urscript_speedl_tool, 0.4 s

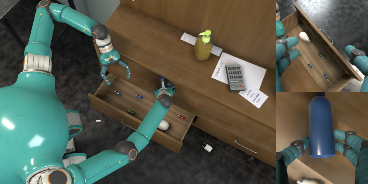R 100 1404 635, 5 76 65, 98 -16 10, 37, tips 0 -28 145, 12 26 146, -12 26 146. L -127 1201 592, 29 76 -58, -94 10 -33, 79, tips 0 49 145, 12 -47 147, -12 -47 147. Camera 1737, -3 92 40, 100 3 0

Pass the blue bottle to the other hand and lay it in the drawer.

speedl(in_tool([0.033, -0.039, -0.102, 0.00, 0.01, -0.08]), a=5) # right
rq_move(211) # right
set_thumb([0.000, 0.005, -0.002]) # right
set_index([0.000, -0.004, -0.001]) # right
set_middle([0.000, -0.004, -0.001]) # right
speedl(in_tool([0.000, 0.000, 0.000, 0.00, 0.00, 0.00]), a=5) # left
rq_move(95) # left
set_thumb([0.000, 0.000, 0.000]) # left
set_index([0.000, 0.000, 0.000]) # left
set_middle([0.000, 0.000, 0.000]) # left
